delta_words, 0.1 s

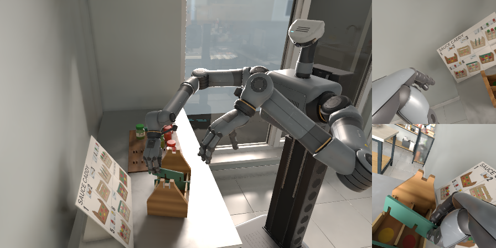R -106 668 884, 17 98 -5, -28 0 -96, 1, tips 16 38 123, 24 55 124, 6 55 125, -14 43 56. L 112 413 647, 0 100 0, 90 0 43, 96, tips 17 13 122, 29 -106 123, 6 -107 125, -18 -107 121. Camera 811, 1 45 89, 100 -2 0

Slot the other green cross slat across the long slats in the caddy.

R right 14 down 3 near 31 ccw 9 close 1t502516494i499491496m500492496r500500500 L right 0
